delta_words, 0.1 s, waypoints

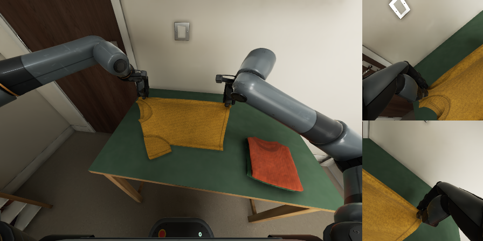R 201 326 431, 0 100 -1, 16 0 99, 0, tips 16 34 123, 24 48 124, 6 48 124, -13 47 121. L -173 327 485, -1 100 0, -16 0 -99, 0, tips 16 -38 124, 24 -53 125, 6 -52 125, -13 -47 121. Base. Head 0 46. Camera 524, 0 72 70, 100 0 0

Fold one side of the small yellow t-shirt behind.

R left 1 up 9 near 9 tipaway 1t504527489i499483492m500491495r500501500 L left 1 up 9 near 9 tipaway 0t504470486i499516493m500511495r500500500 B500500500 E499500
